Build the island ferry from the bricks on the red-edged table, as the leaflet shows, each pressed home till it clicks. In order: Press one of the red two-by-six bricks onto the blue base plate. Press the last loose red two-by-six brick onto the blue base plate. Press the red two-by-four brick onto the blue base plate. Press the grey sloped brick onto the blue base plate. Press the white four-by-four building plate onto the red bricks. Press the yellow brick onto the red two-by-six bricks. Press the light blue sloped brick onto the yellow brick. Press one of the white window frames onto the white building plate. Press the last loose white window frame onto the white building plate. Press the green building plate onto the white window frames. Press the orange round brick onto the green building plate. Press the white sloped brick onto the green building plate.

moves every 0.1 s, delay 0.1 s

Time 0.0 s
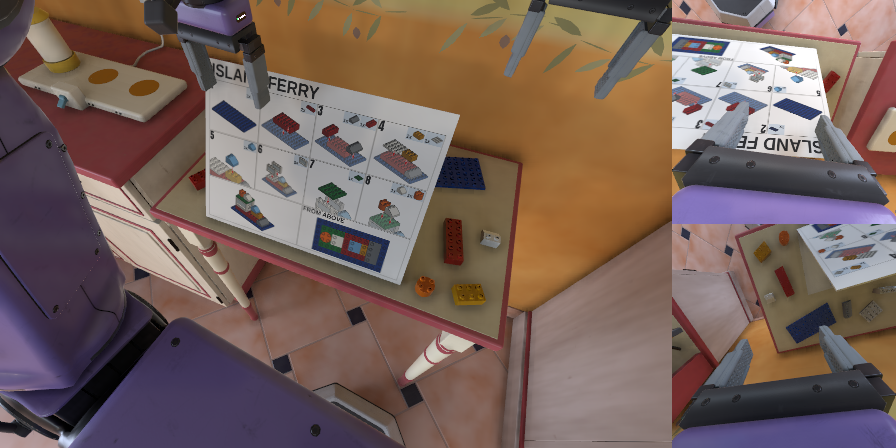C556 R565556340500600500411500545094e563524259 L458573358500600500411500545094e461503275

hold
R500498500 L500498500
R500494500e500494500 L500494500e500494500
R500489500e500488500 L500489500e500488500
R500482500e500480499 L500482500e500481500
R500477499e500478500 L500477499e500477500
R500471500e500478502 L500471499e499475499
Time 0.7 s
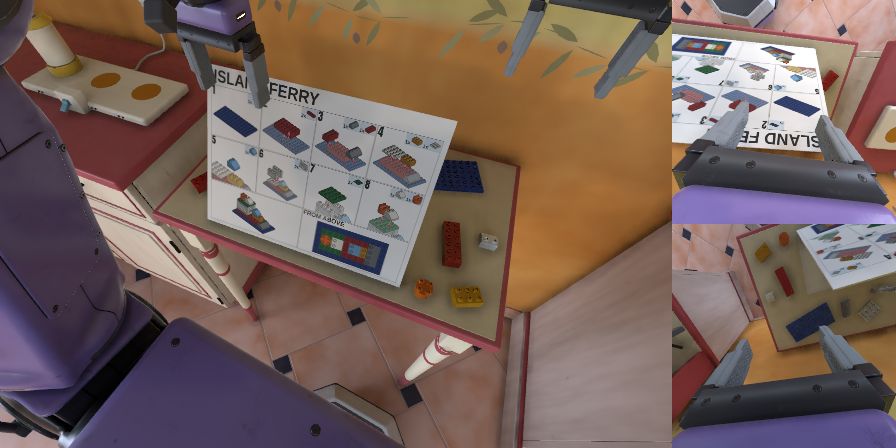C556 R565556340500600500411500545094e563524259 L458572358500600500411500545094e461503275

R500470500e500478503 L500470500e499475499
R500471500e500478502 L500471500e499475499
R500475500e500476500 L500475500e500476500
R500476500e500476500 L500476500e500476500
R500476500e500476500 L500476500e500476500
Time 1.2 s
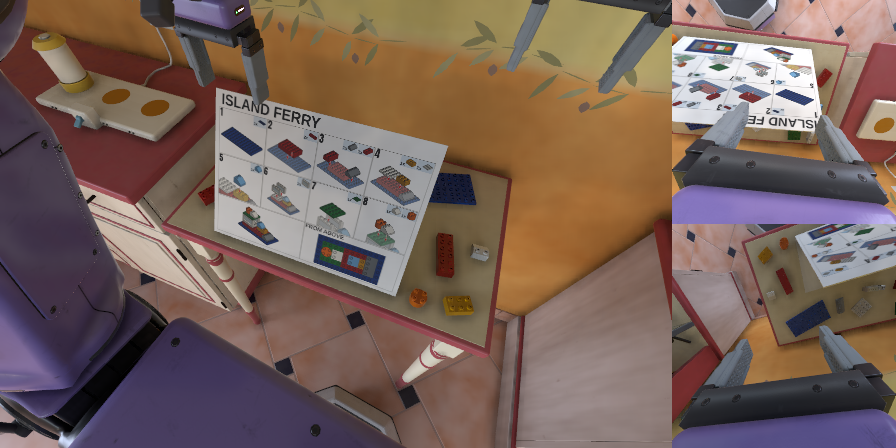C556 R565554340500600500411500545094e563525260 L458571358500600500411500545094e461503275

R500476500e500475500 L500476500e500476500
R500476500e500475500 L500476500e500476500
R500475500e500475500 L500475500e500476500
R500474500e500476500 L500475500e500475500
R500475500e500475500 L500475499e500475500
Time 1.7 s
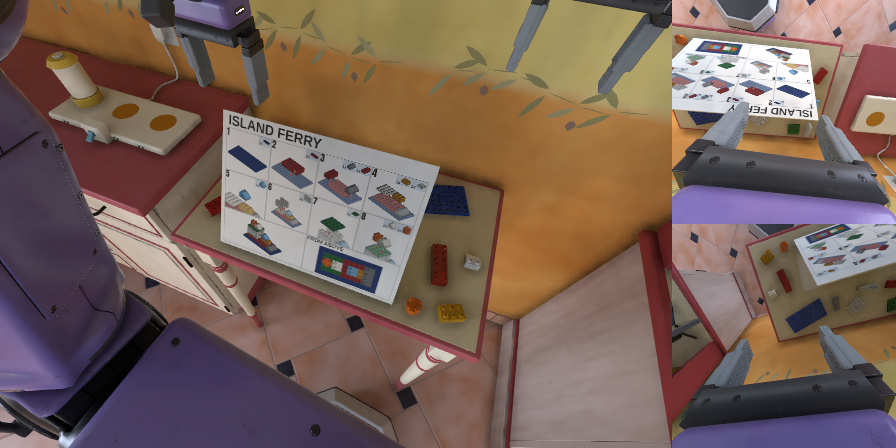C556 R565554340500600500411500545094e563525260 L458571358500600500411500545094e461503275

R500476500e500474499 L500476499e500475500
R500475499e500474499 L500475500e500475500
R500474499e500475500 L500475500e500476500
R500475500e500476500 L500476500e500476500
R500476500e500476500 L500476500e500476500
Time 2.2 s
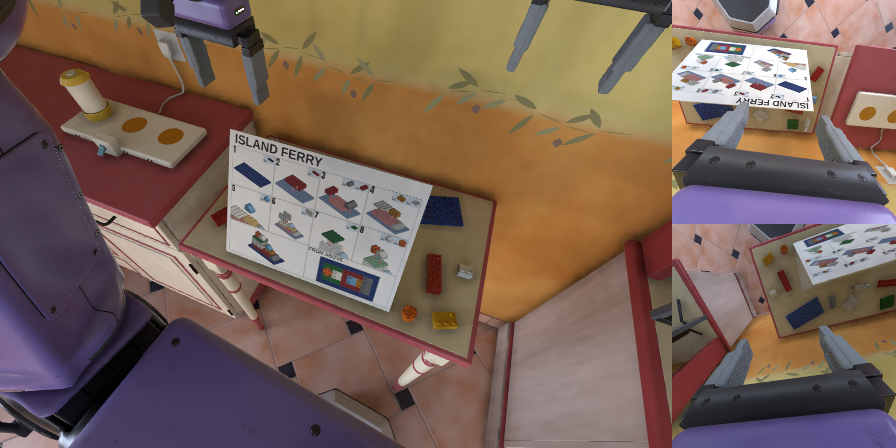C556 R565554340500600500411500545094e563525260 L458571358500600500411500545094e461503275

R500477500e500475500 L500476500e500476500
R500479500e500474498 L500479500e501476500
R500483500e500473497 L500483499e501477501
R500489500e500481498 L500490499e501484501
Re500491499
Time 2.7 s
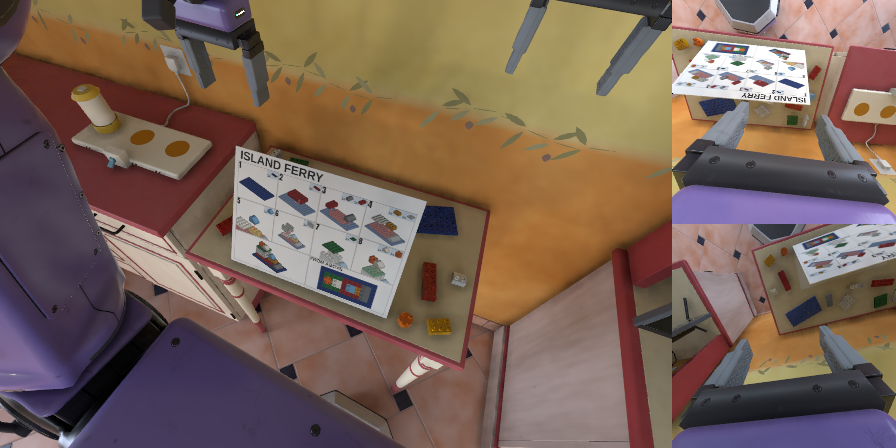C556 R565555340500600500411500545094e563525260 L458572358500600500411500545094e461503275

R501499500
L500499501
hold
hold
hold
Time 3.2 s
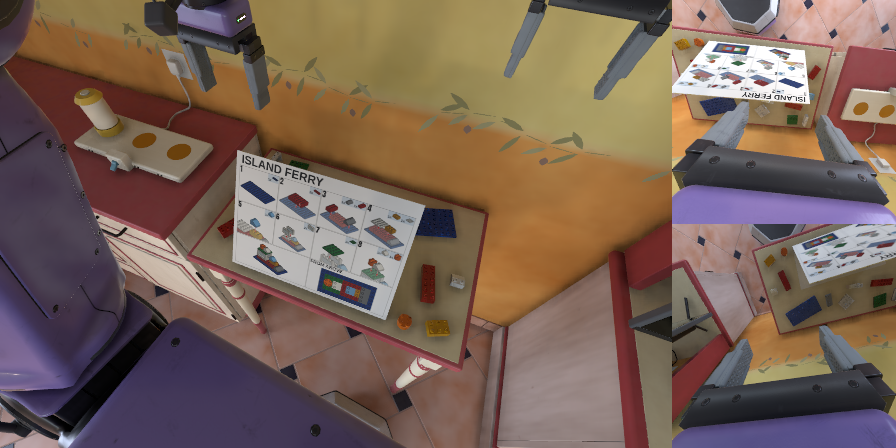C556 R565556340500600500411500545094e563524259 L458573358500600500411500545094e461503275

B500500502
B500500509
B500500521
R498500500 B500500535
B500500547
R496499501 L497500500 B500500556
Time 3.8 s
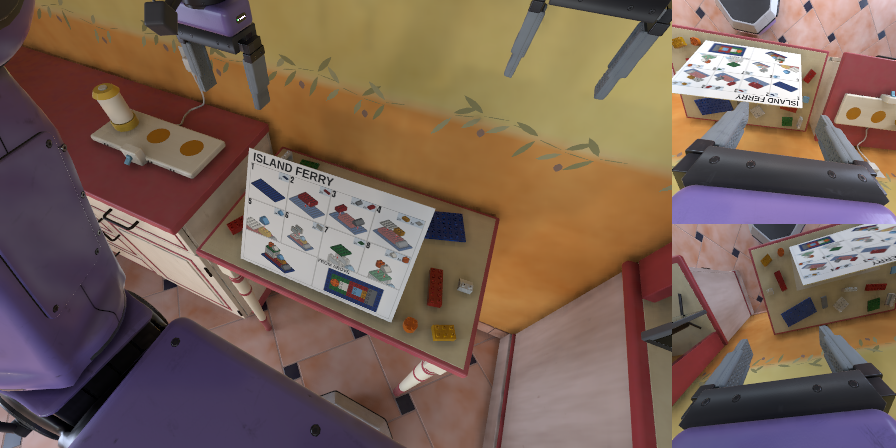C556 R565556340500600500411500545094e562524259 L458573358500600500411500545094e460503276

B500500564
L498499499 B500500571
B500500575
B500500576
B500500576
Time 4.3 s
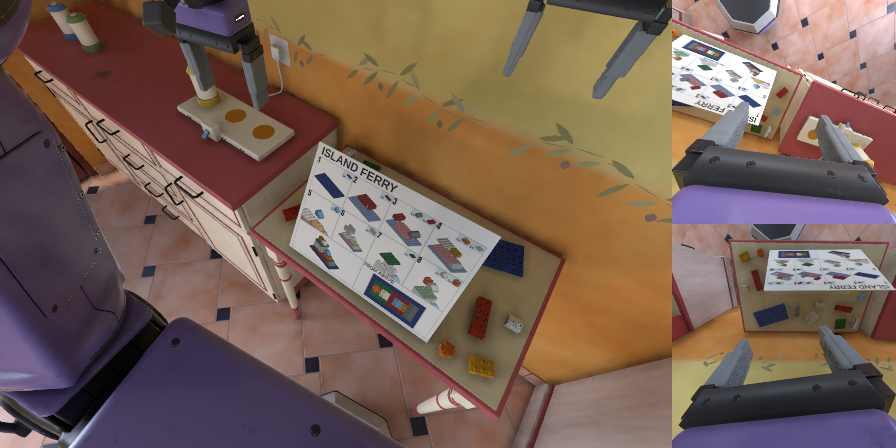C556 R565556340500600500411500545094e562524259 L457573358500600500411500545094e461503275

B500500574
B500500569
B500500562
B500500554
B500500544
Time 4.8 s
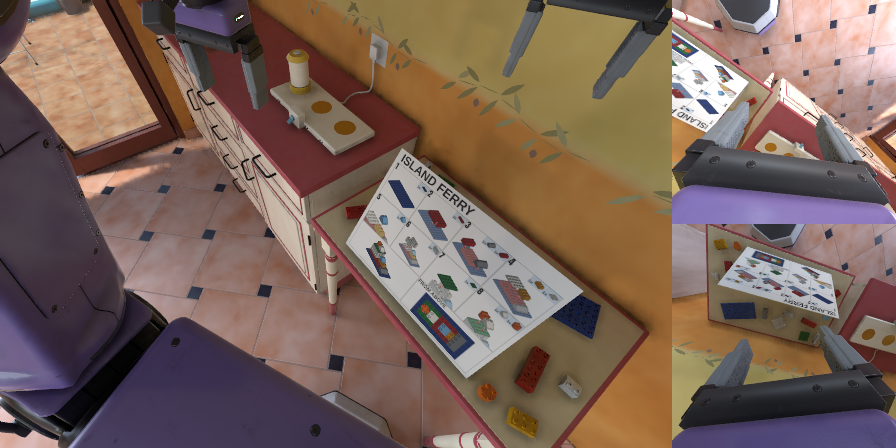C556 R565556340500600500411500545094e563524259 L457573358500600500411500545094e461503275

L502500500 B500500532
R502500499 B500500520
B501500508
R503500499 L503499499 B509500501
B522500499
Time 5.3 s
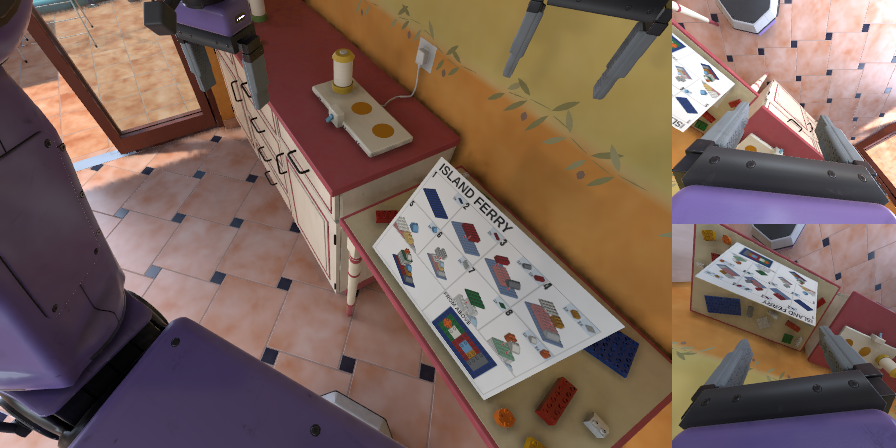C556 R565556340500600500411500545094e563524259 L458573358500600500411500545094e461503275

L503501503 B536500500
B547500500
B556500500
B560500501
B560500501
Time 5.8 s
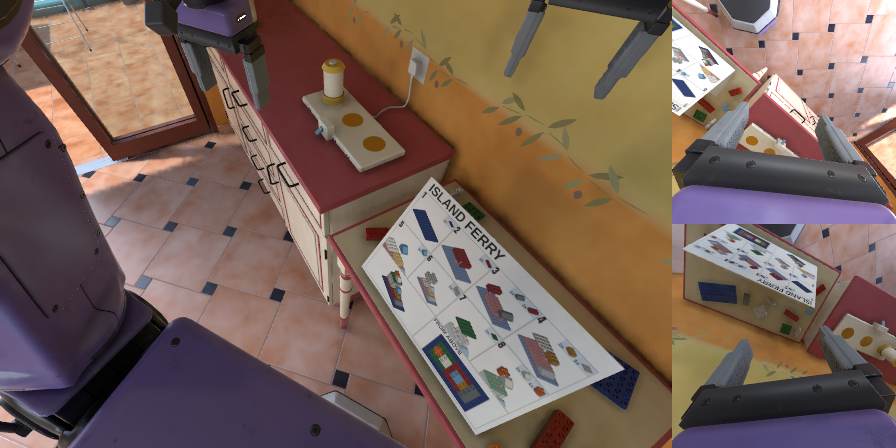C556 R565556340500600500411500545094e563524260 L458573358500600500411500545094e461503276

B555500501
B547500501
B537500501
B524500500
hold
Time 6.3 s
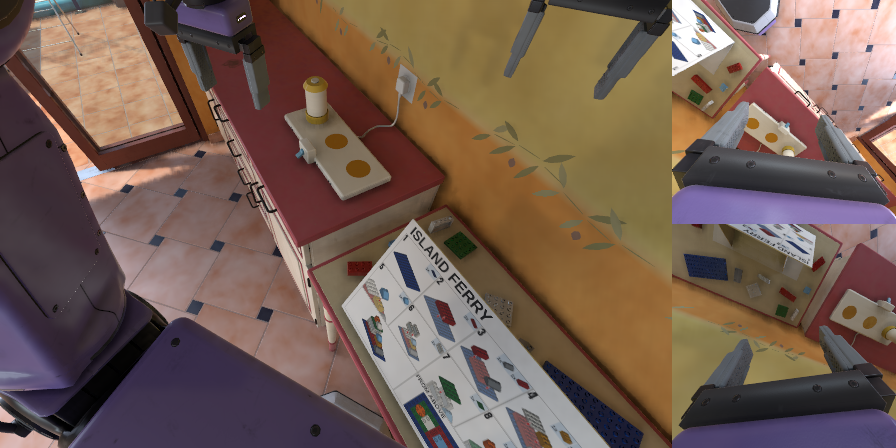C556 R565556340500600500411500545094e562524258 L458573358500600500411500545094e460503274

B501500494
B499500484
B499500472
R504501501 L504500501 B500500462
L505501503 B500500453
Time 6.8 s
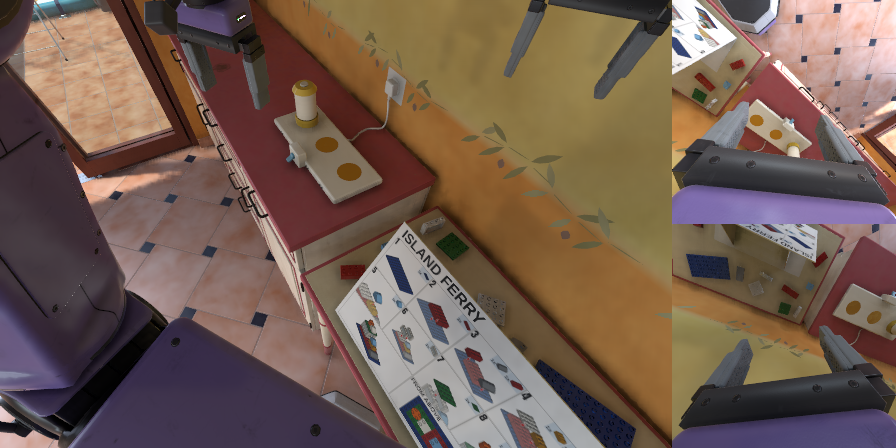C556 R565555340500600500411500545094e564524260 L458573358500600500411500545094e462503276

B500500445
R501500498 B500500438
L500498497 B500500432
B500500427
R501500499 B500500423
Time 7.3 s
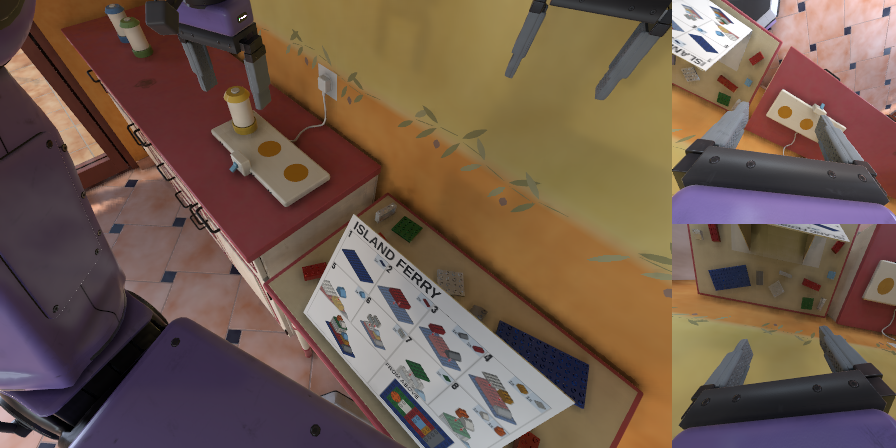C556 R566556340500600500411500545094e563524259 L458573358500600500411500545094e461503275

B500500421
R501500500 B500500420
B500500421
B500500423
B500500427
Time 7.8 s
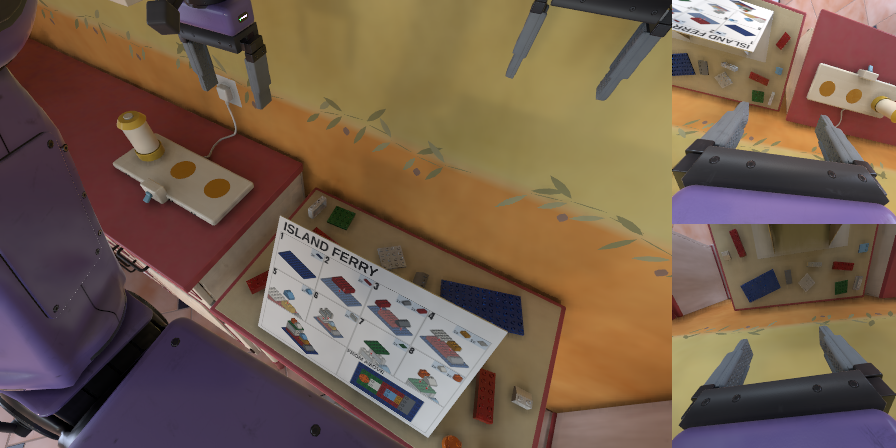C556 R566556340500600500411500545094e563524258 L458573358500600500411500545094e461503275

B500500432
B500500439
B500500446
B500500455
R498500500 B500500464
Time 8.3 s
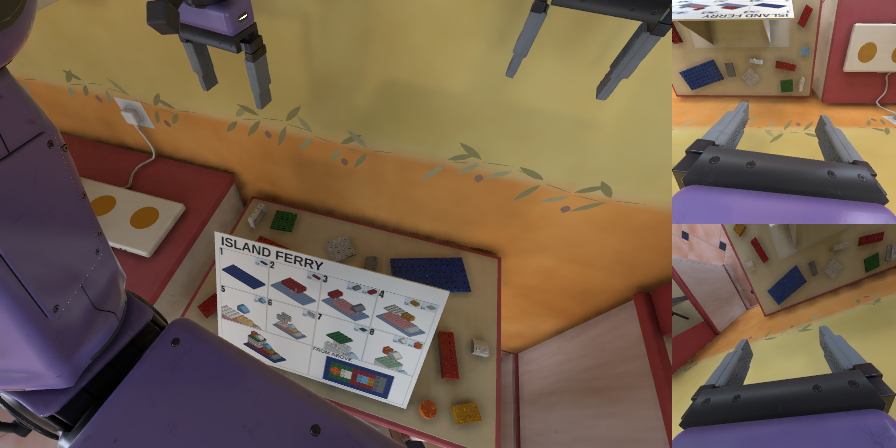C556 R566556340500600500411500545094e563524259 L458573358500600500411500545094e461503275

L498500499 B500500474
B500500484
R498500501 L497500500
hold
hold
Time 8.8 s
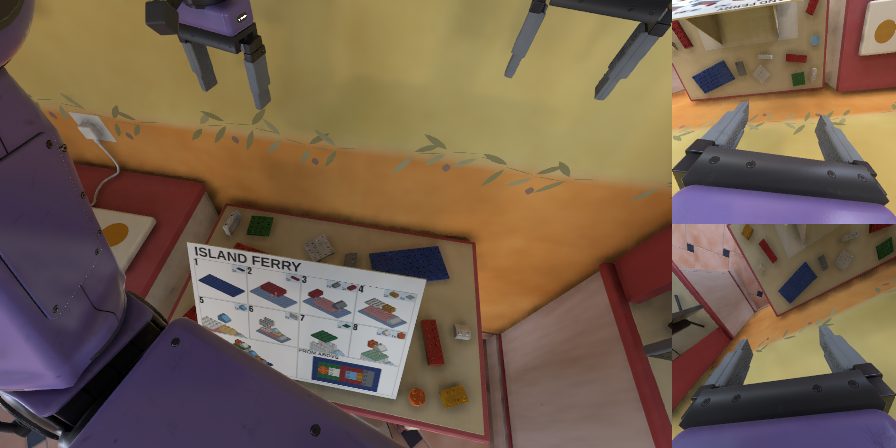C556 R565556340500600500411500545094e563524259 L458573358500600500411500545094e461503275

hold
hold
hold
L500506499
L498514499500501500500
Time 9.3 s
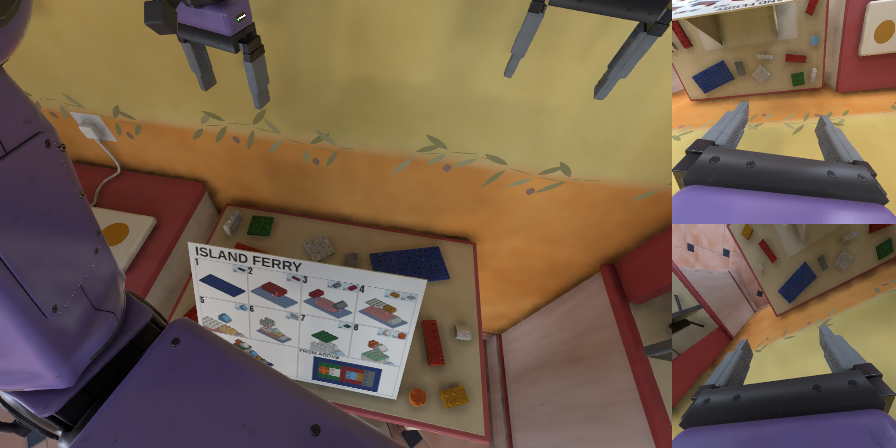C556 R565556340500600500411500545094e563524259 L458573358500600500411500545094e461503275

L495531498500508500500
L493544496500516500460
L491551494500524500460
L489550493500529500460
L488547493500533500476
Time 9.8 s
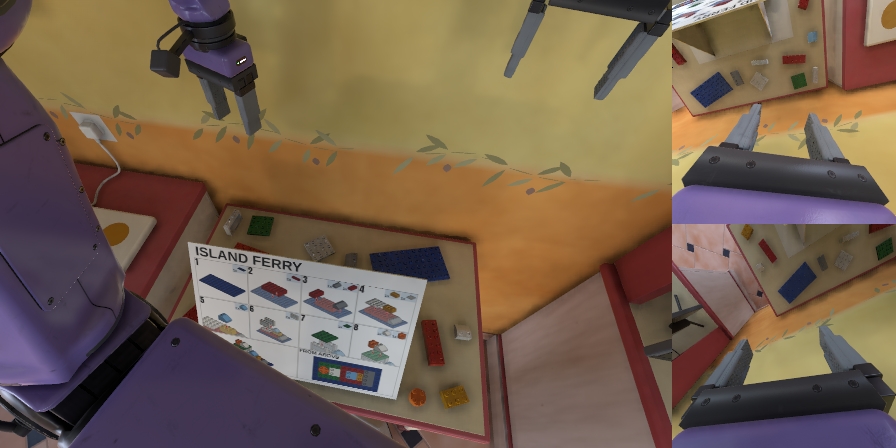C556 R565556340500600500411500545094e563524259 L456587357500600500420500559053e459503278

L488545493501535500500
L488544493501536500500e480503516
L488544492500536500500
L488545493500535500500
L488546493500534500500
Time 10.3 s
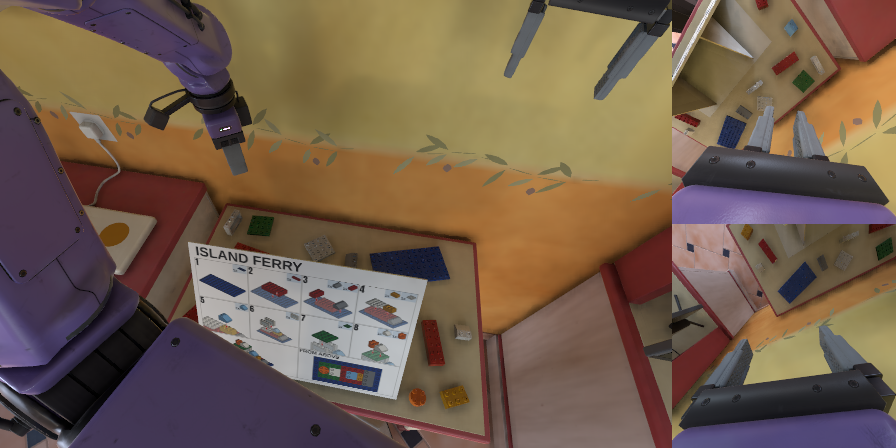C556 R565556340500600500411500545094e563524259 L450609354500600500463500593029e449505286

L488549493501532500500
L489551493501530500500
L489554493501527500500
L490556494500524500500
L491560495500520501500
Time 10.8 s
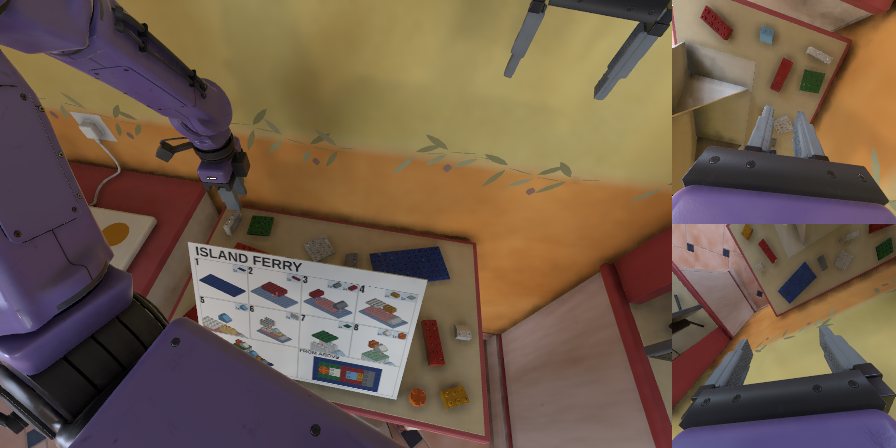C556 R565556340500600500411500545094e563524259 L445632350501600500513500599029e439511299

L492562496501516501500
L493564496501510500500
L494562497
L496555498
L497546499
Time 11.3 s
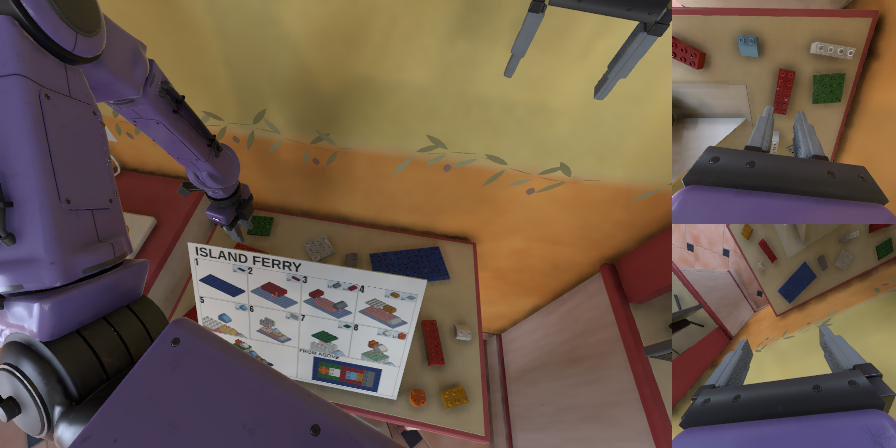C556 R565556340500600500411500545094e563524259 L441661348500600499535501594029e436528317

L499533500
L499522500
L500511500
hold
hold
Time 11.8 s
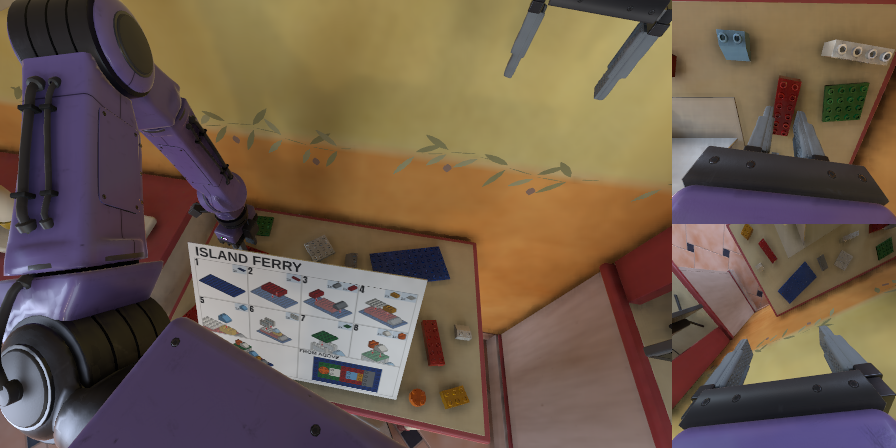C556 R565556340500600500411500545094e563524259 L441675348500600500535500594029e437540325

hold
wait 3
L501506499
L501512499500501501500
L501514499
L501511500
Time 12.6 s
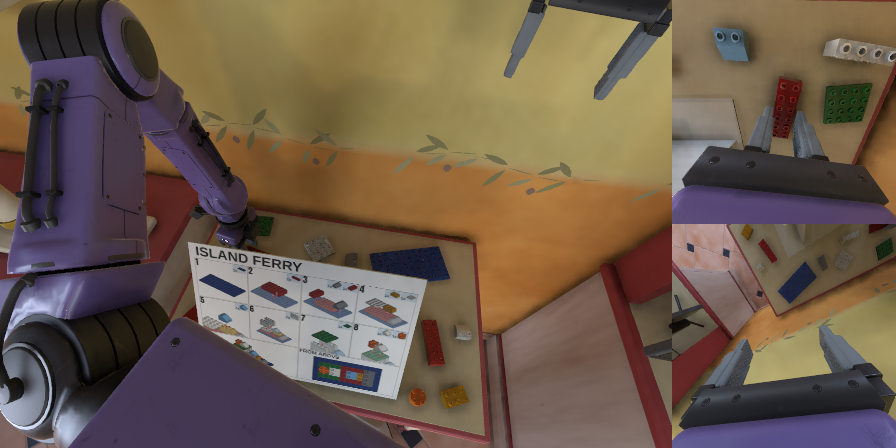C556 R565556340500600500411500545094e563524259 L441678348500600500535500594029e438542326

hold
hold
hold
L500501500500500500484
hold
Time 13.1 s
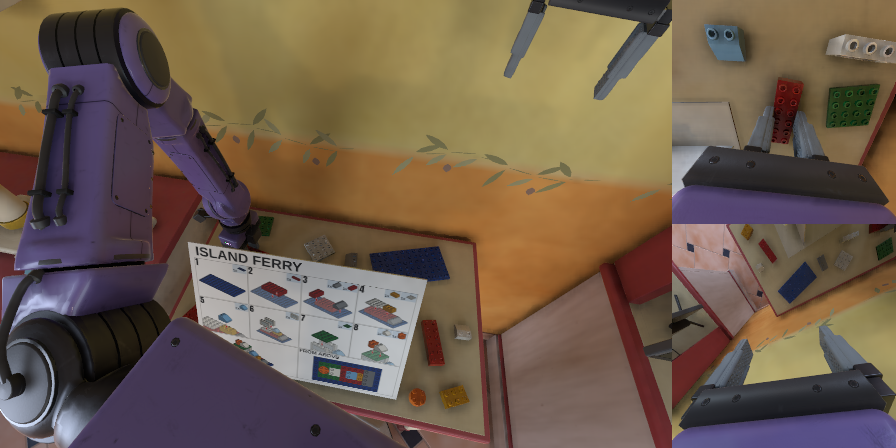C556 R565556340500600500411500545094e563524259 L441680348499600500535500593029e439544328

hold
hold
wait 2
L502491499
L506480499
L521468500500498500500
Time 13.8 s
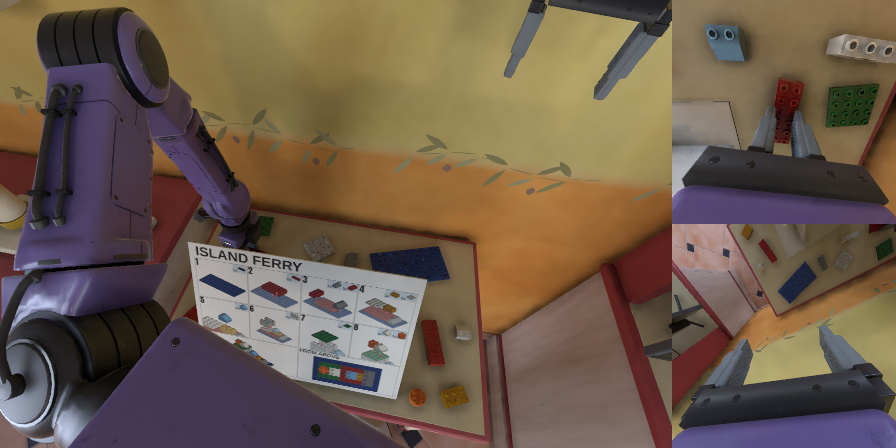C556 R565556340500600500411500545094e563524259 L441679348500600500535500593025e439543327

L539464498500495500500
L554469498500493500500
L562478497500491500500
L566487498499490500500e550493488
L567493498500490500500
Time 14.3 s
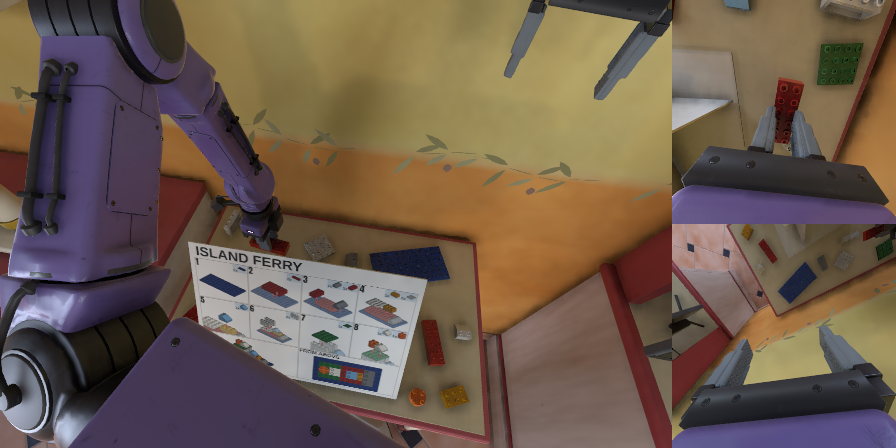C556 R565556340500600500411500545094e563524260 L459666348499600501528500596025e452532321

L567497498500490499500
L567500497500489499500
L567502497500489499500
L567504497500489500500
L567505498500490500500
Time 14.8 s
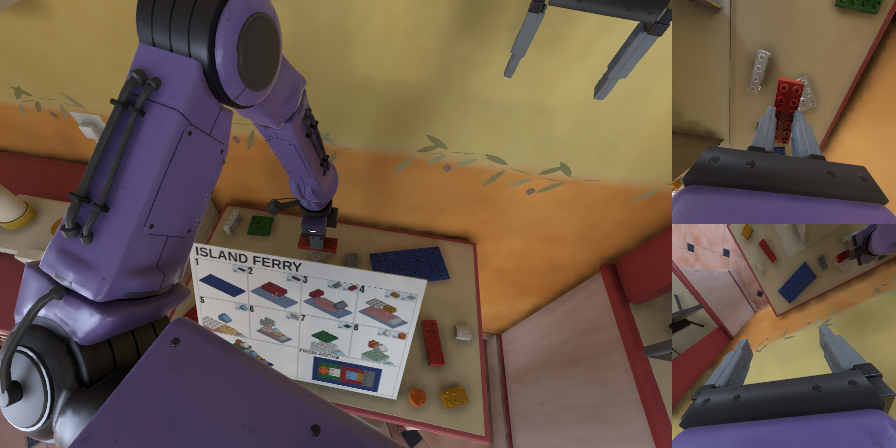C556 R565556340500600500411500545094e563524259 L490664347499600500511500599025e475533315

L567507498500490499500
L567508498500491499500
L566509497500491499500e528527492
L566511497500492499500e521530497
L563512498500492499500e515534502
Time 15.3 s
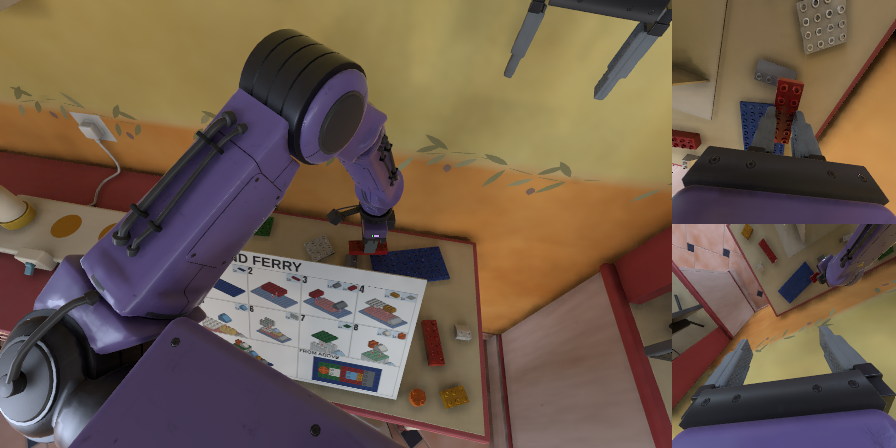C556 R565556340500600500411500545094e563524259 L521668346499600499495500600025e492543309

L555513498e511535505
L544513499501497500500e506533506
L526514500e502526506
L512514501
L502509501
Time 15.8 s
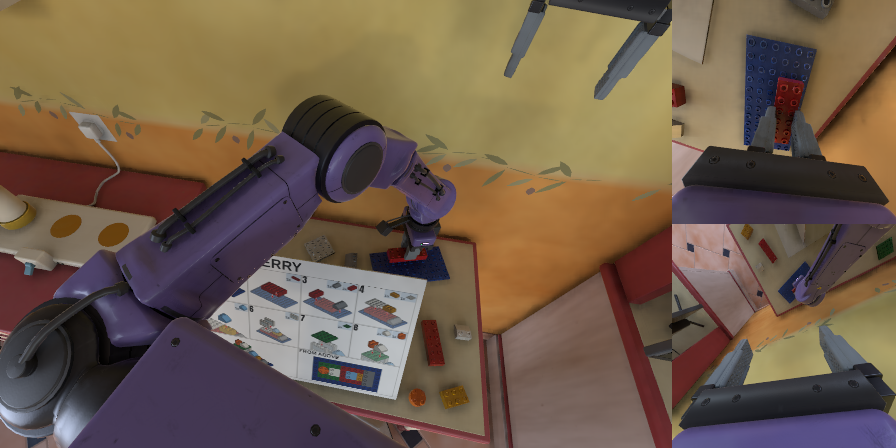C556 R565556340500600500411500545094e563524259 L544674345499600499487500599025e497559311

L500504500
hold
hold
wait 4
L500501499500499499500
L500502498e497501504
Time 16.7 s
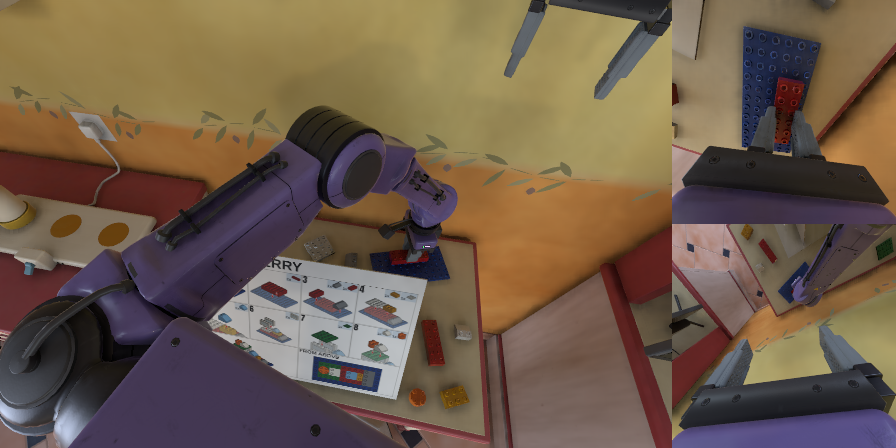C556 R565556340500600500411500545094e563524259 L545676345499600500487500599025e497561311

L500503498e497502504
L500503499e498504504
L500504500e498504503
L500504500e496505505
L500506500e495507506
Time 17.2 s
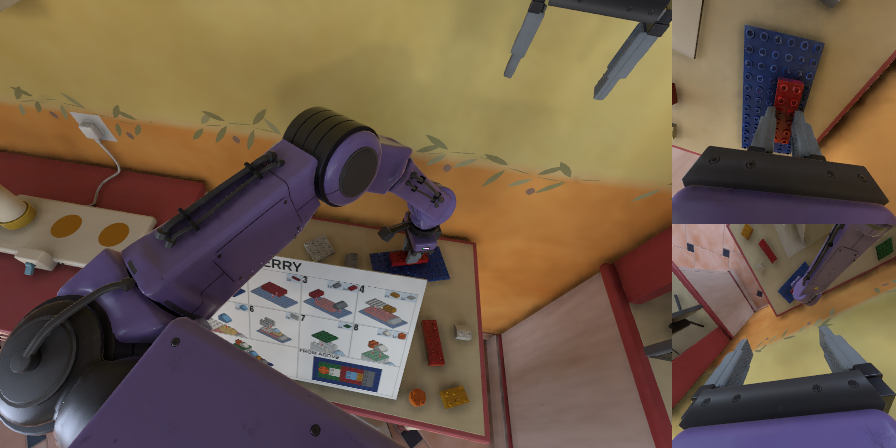C556 R565556340500600500411500545094e563524259 L545677345500600500486500599025e496562313

L500508500
L500510500498500500500
L500512501496500499500
L500513501495500499500
L500513501
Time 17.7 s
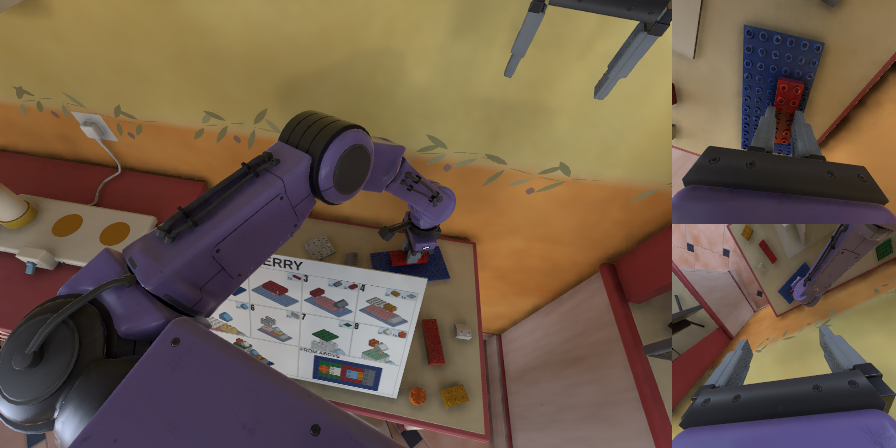C556 R565556340500600500411500545094e563524260 L546678346500600499487501599025e495565316

L500514500500500500500
L500514499505500501500
L500514499507500502500
L500512499507500501500e508500493
L500513499502500501500e500507501
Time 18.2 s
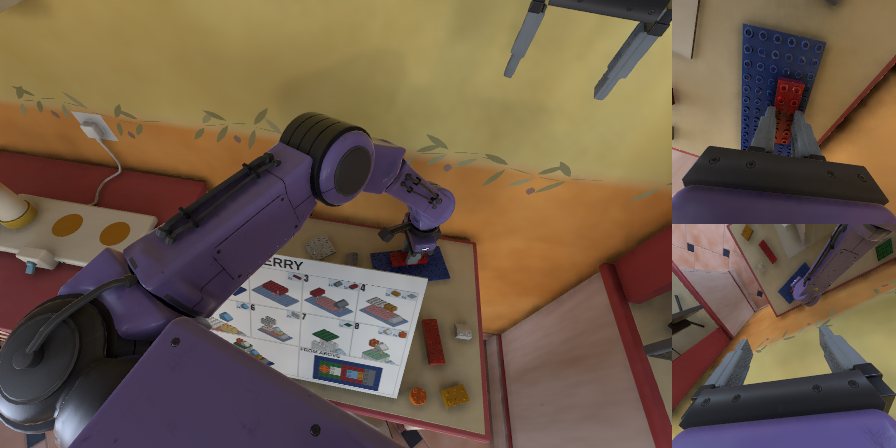C556 R566556340500600500411500545094e563524260 L546679346500600501487499599025e496564315

L500513500498500500500
hold
hold
hold
hold
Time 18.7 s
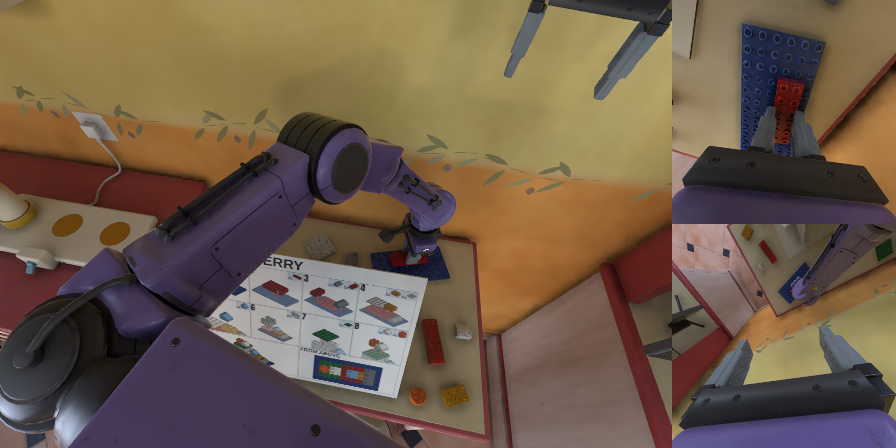C556 R565556340500600500411500545094e563524261 L546679346500600501487499599025e495565316

hold
R502509503 L500507500
R501519501500499500500 L500502500499500500514
R499535494500492500500 L500500500499500500508
R496548486500484500500 L500499500
R494552478500475500500 L499489500
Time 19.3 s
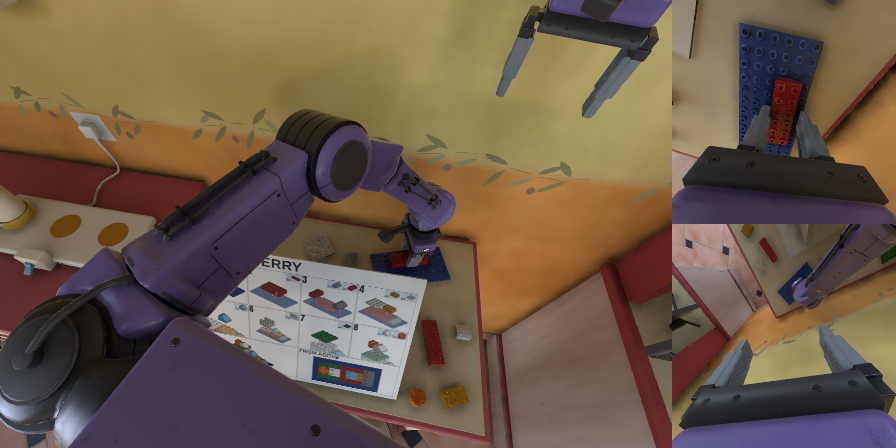C556 R565564338500600500408500540094e563521255 L545679345500600500487500599039e494564315

R492549474500469500500 L495477499
R492544473500465500500 L484464502
R492543474500463500500 L470458504499500500504
R492542475500462500500 L455460507
R491541475500462500500e522498489 L444467507
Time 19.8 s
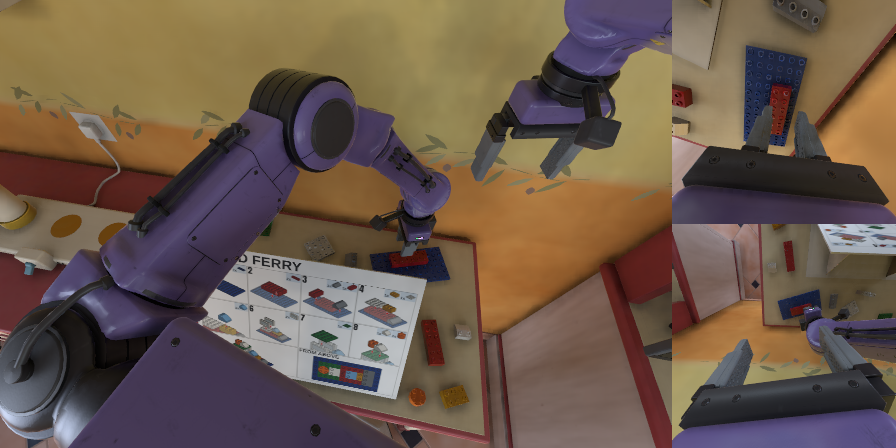C556 R562586327500600500401500489094e567513246 L538666346501600501487499599033e489552316

R491540474500462500500 L437476507
R492540473500462500500 L434483507
R493540473500462500500 L434491508
R492542474499463500500 L436497508
R492543475499463500500 L444503507
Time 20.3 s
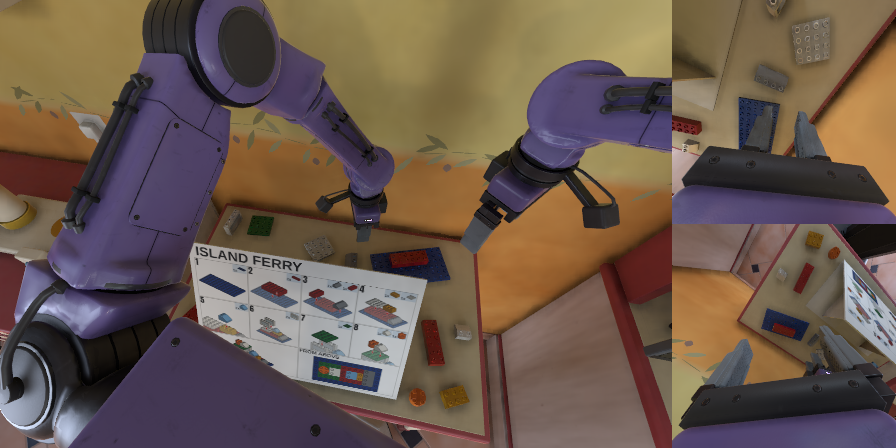C556 R558605315500600500425501434094e577514242 L510657349501600500487500599033e471535318

R492545475500464500500 L454506506
R493547475500466501500 L469509504
R493549475500468501500e517517511 L482509502
R494552476500470500500e513519516 L492507500
R494555477500473500500
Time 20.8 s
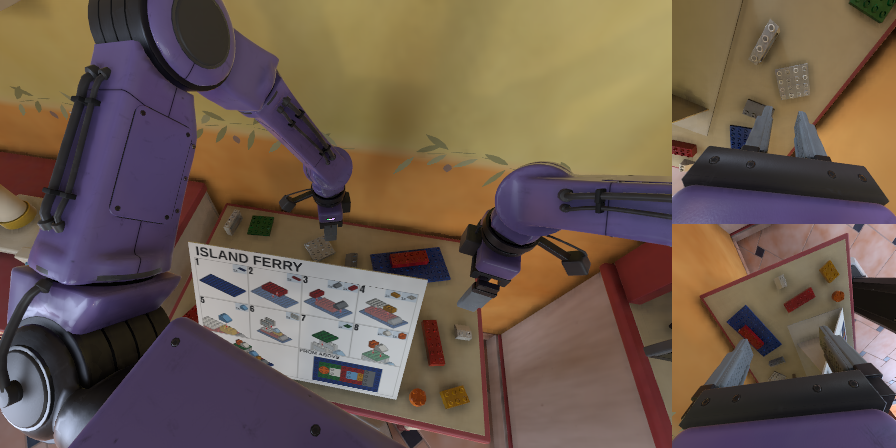C556 R555627303500600500471500404094e586519245 L493660351500600500487500599033e461533321

R494559478500477500500
R494563480500482500500
R495566483500488500500
R496566487500494500500e481532536
R498560491501498500500e479532533
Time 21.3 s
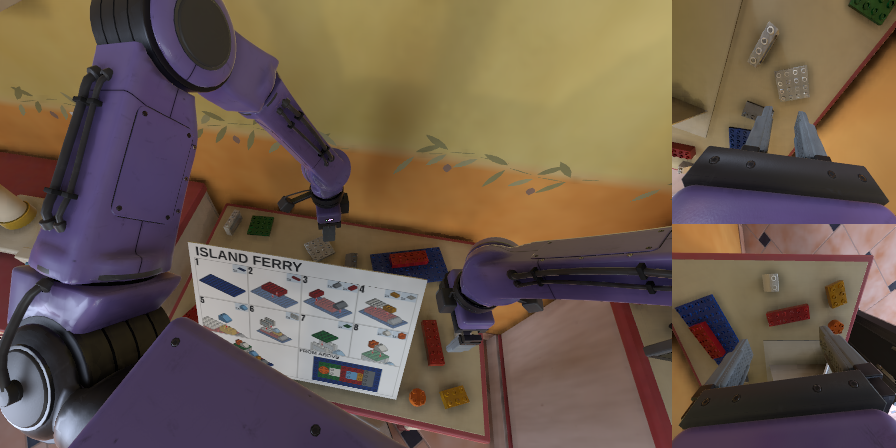C556 R552656294500600499502499400094e585530257 L493660351500600500487500599033e461534321

R499551495
R500537498
R500525500
R500513501
R501505500
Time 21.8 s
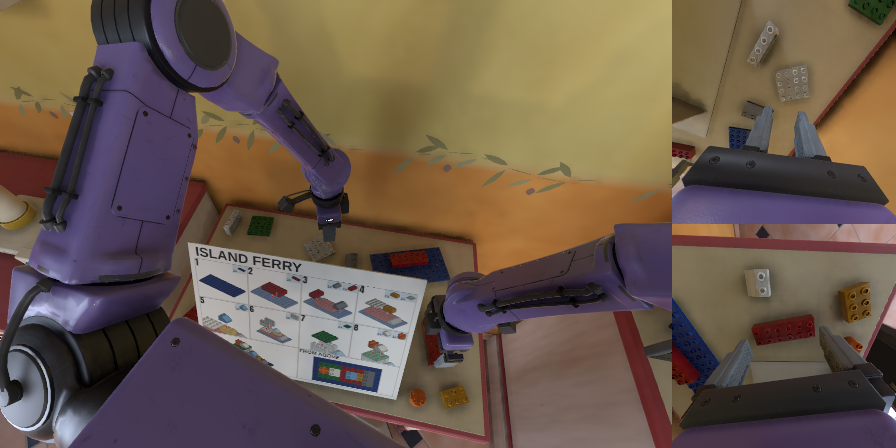C556 R552675292500600500503500400094e577543269 L493660351500600500487500599033e461534321

hold
hold
hold
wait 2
R500506500
R501512500
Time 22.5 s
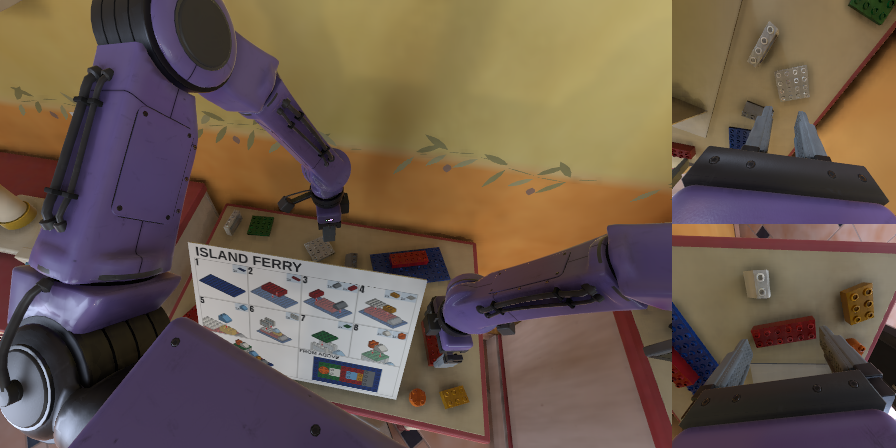C556 R552676292500600500503500400094e576544269 L493660351500600500487500599033e461534321

R501514500
R501510500
R500506500
hold
hold
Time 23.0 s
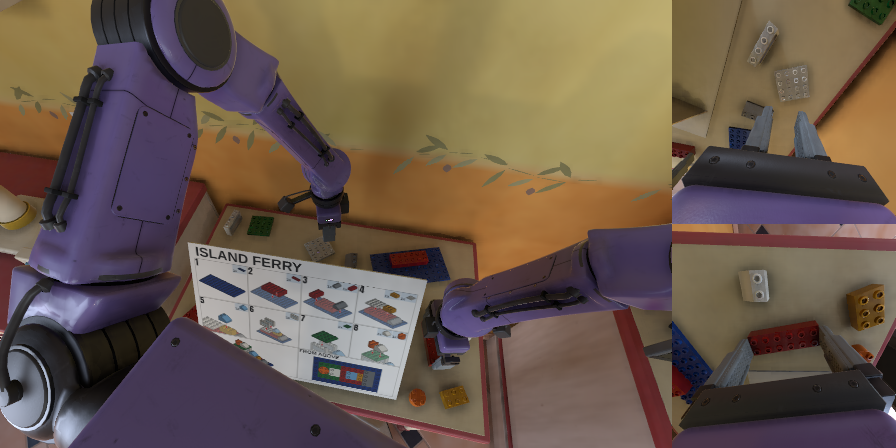C556 R552681292500600500503500400094e574547271 L493660351500600500487500599033e461534321

R500500500500500500483
hold
hold
hold
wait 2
R503491504500502500500
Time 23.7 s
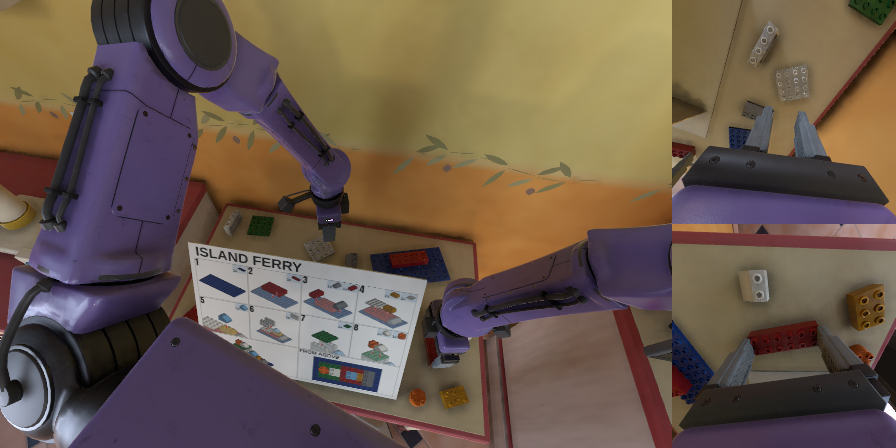C556 R552680292500600500503500400089e574547271 L493660351500600500487500599033e461534321

R506482510500505500500
R510478523500515500500
R512481535500527500500
R509485543500535500500
R504489545500539500500
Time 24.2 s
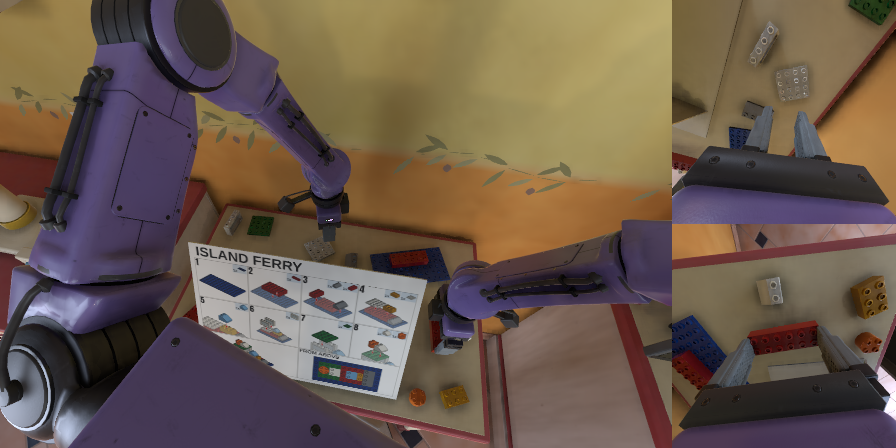C556 R555674300500600500485500401089e580545269 L493660351500600500487500599033e461534321

R497492544500540500500
R493495543500541500500e486513510
R490496540501542500500e482514511
R488498538501543500500
R487499535501544500500
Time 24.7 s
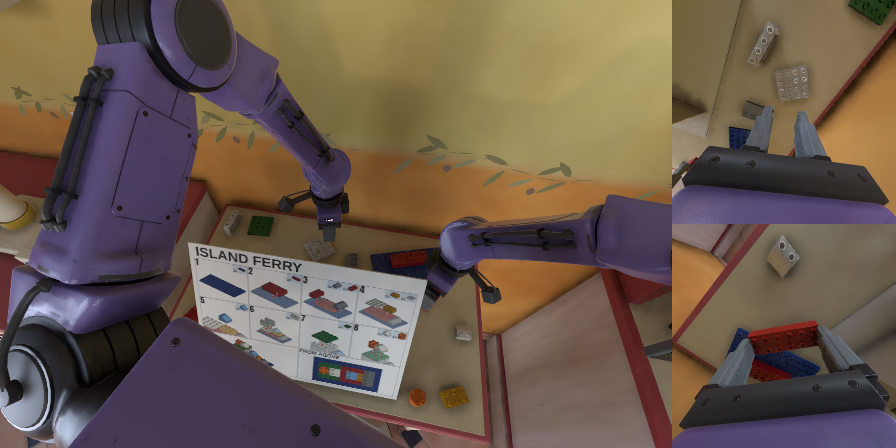C556 R554670320500600499429500430089e575550272 L493660351500600500487500599033e461534321

R485501532501542500500e478517510
R485506529501534500500e485523509
R486513525500524500500e490530508
R491516516500513500500e497529506
R496516508
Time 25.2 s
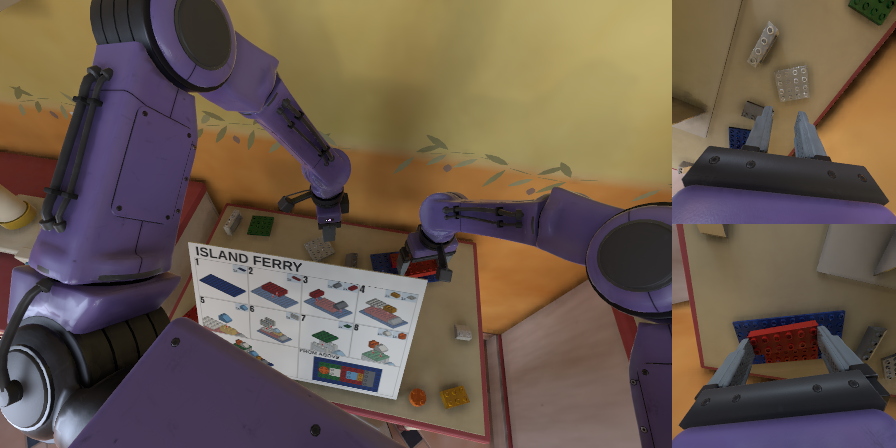C556 R548672334500600500402500482089e567559276 L493660351500600500487500599033e461534321

R499511502
hold
hold
hold
hold
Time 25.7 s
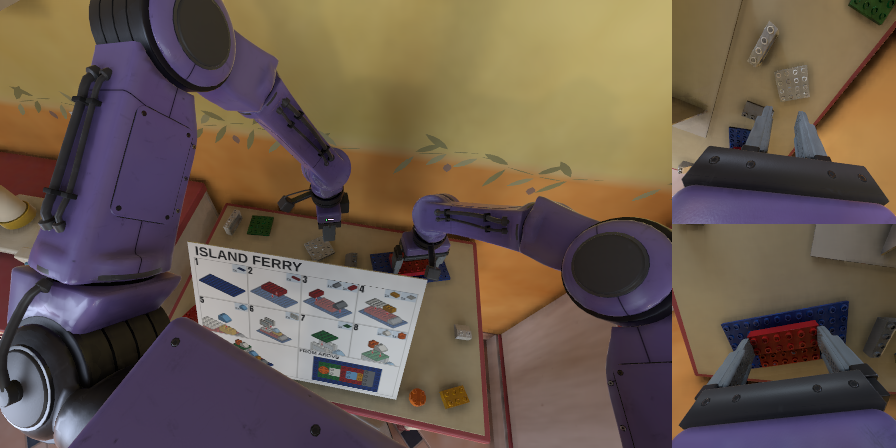C556 R546676336500600500401500487089e566565277 L493660351500600500487500599033e460534321

hold
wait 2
R499501500
R498502501501500501500e504502499
R498503500e505504500
R499503500e507506500
